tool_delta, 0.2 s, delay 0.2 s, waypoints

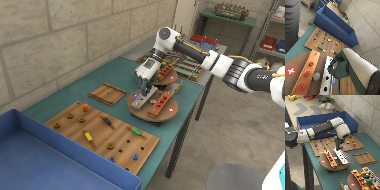R 72 486 738, 0 100 -1, -65 -1 -76, 3, tips 15 34 124, 16 60 125, 7 45 63, -10 43 55, -22 42 51. Base. Camera 598, 7 56 82, 99 -12 0

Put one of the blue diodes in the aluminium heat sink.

R472438506501500500497t502518493i502483493m500500500r500500500l500500500 B500499500
